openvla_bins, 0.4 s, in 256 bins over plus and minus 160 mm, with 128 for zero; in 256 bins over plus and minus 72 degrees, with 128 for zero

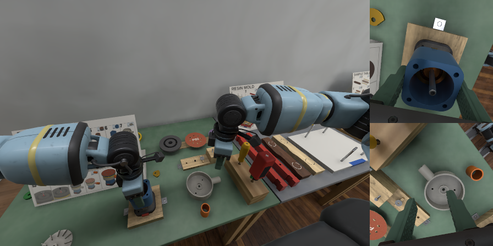R 121 133 470, 1 80 60, -24 59 -77, 44. L -152 235 445, 0 81 58, 28 56 -78, 68. Base. Head -16 36. Camera 567, 0 -80 -59

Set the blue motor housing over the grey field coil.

128 128 128 128 128 128 103 128 134 132 128 128 128 125 128 128 128 128 128
